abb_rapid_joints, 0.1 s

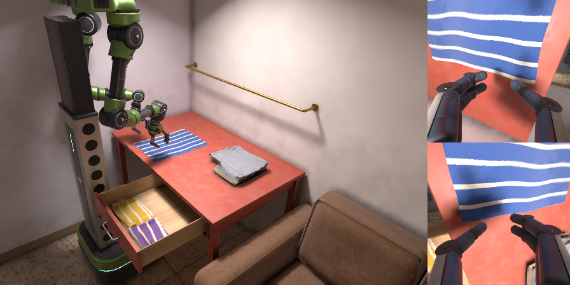R joints -21 -26 112 8 -104 23, 283 -147 883, 34 -1 -94, 94 -2 34, 40, tips 0 -29 145, 12 28 147, -12 28 147. L joints -33 -22 109 11 -104 33, 288 93 883, 34 -1 -94, -94 2 -34, 40, tips 0 29 145, 12 -28 147, -12 -28 147. Torso joints 792. Base. Camera -534 -1519 1747, 59 65 -47, 76 -65 4
T_ROB_R: MoveAbsJ [-21.0,-26.2,111.8,7.8,-104.1,23.1], vmax, fine, tool0;
T_ROB_R: g_MoveTo 40.1;
T_ROB_R: Set_thumb [0.0,-29.3,145.4];
T_ROB_R: Set_index [11.5,27.9,146.6];
T_ROB_R: Set_middle [-11.5,27.9,146.9];
T_ROB_L: MoveAbsJ [-32.7,-22.0,109.0,10.7,-103.9,32.5], vmax, fine, tool0;
T_ROB_L: g_MoveTo 39.9;
T_ROB_L: Set_thumb [0.0,29.0,145.3];
T_ROB_L: Set_index [11.5,-27.9,146.6];
T_ROB_L: Set_middle [-11.5,-28.1,146.6];
Set_torso [792.4];
Set_base [0.0,0.0,0.0];

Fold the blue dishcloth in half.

T_ROB_R: MoveAbsJ [-20.9,-25.9,111.6,7.7,-104.2,23.0], vmax, fine, tool0;
T_ROB_R: g_MoveTo 41.9;
T_ROB_R: Set_thumb [0.0,-31.4,145.4];
T_ROB_R: Set_index [11.5,30.0,146.6];
T_ROB_R: Set_middle [-11.5,29.9,146.8];
T_ROB_L: MoveAbsJ [-32.6,-21.8,108.8,10.6,-104.0,32.4], vmax, fine, tool0;
T_ROB_L: g_MoveTo 41.7;
T_ROB_L: Set_thumb [0.0,31.0,145.3];
T_ROB_L: Set_index [11.5,-29.9,146.6];
T_ROB_L: Set_middle [-11.5,-30.2,146.6];
